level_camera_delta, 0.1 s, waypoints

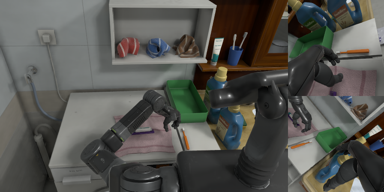R 430 544 678, -7 99 13, -48 -15 87, 96, tips 15 -12 123, 21 106 124, 4 106 125, -13 107 122, -28 104 102. L 150 713 754, 0 100 0, -81 0 -59, 29, tips 15 -25 124, 24 -69 125, 7 -69 125, -10 -40 66, -21 -39 60. Base. Camera 786, 2 58 82, 100 -3 0

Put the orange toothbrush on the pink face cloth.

R500500500501499500500t500500500i500500500m500500500r500500500l500500500 L518501496500518500501t500500500m500500500r500500499l500500500 B500500500
